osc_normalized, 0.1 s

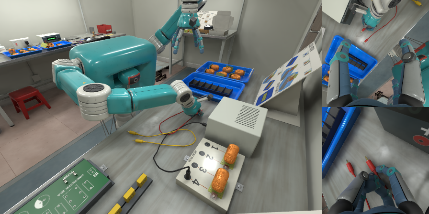R 506 95 13, 4 62 -79, -3 -79 -62, 0, tips 0 15 97, 11 0 124, 0 -15 76, -13 0 124. L 402 118 294, 0 0 -100, 0 -100 0, 126, tips 0 73 123, 73 0 123, 0 -73 123, -73 0 123. Base. Camera 798 -442 469, -58 58 -58, 72 69 -2

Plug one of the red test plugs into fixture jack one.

[0.001, 0.000, -0.013, -0.001, 0.005, -0.004, 1.00, 0.000, 0.000, 0.000, 0.000, 0.000, 0.000, 0.000, 0.000, 0.000, 0.000, 0.000, 0.000, 0.000, 0.000, 0.000, 0.000, 0.000, 0.000, -1.00, 0.000, 0.000, 0.000, 0.000, 0.000, 0.000, 0.000, 0.000, 0.000, 0.000, 0.000, 0.000, 0.000, 0.000, 0.000]
